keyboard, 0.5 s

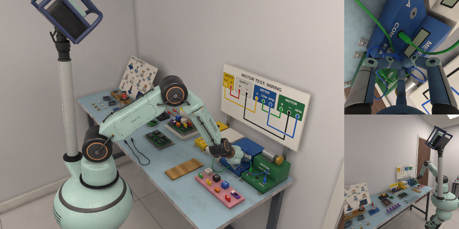R 340 918 1188, 58 66 48, 49 -75 44, 2, tips 0 -7 129, 10 4 133, -8 3 133. Base. Camera 998, -1 48 88, 100 2 0

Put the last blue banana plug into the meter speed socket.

> f1 x2
